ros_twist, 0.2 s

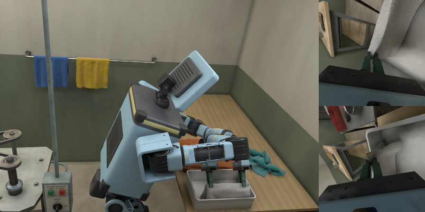R 351 -149 933, 1 -69 -72, -1 72 -69, 9. L 527 -157 938, 0 -70 -71, 1 71 -70, 8. Base. Camera -203 -1215 1981, 19 86 -47, 98 -16 11

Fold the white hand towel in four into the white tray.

right_twist: {linear: {x: 0.002, y: -0.068, z: -0.005}, angular: {x: 0.00, y: 0.00, z: 0.00}}
right_gripper: {position: 0.005}
left_twist: {linear: {x: 0.002, y: -0.065, z: -0.005}, angular: {x: 0.00, y: 0.00, z: 0.00}}
left_gripper: {position: 0.004}
cmd_vel: {linear: {x: 0.000, y: 0.000}, angular: {z: 0.00}}
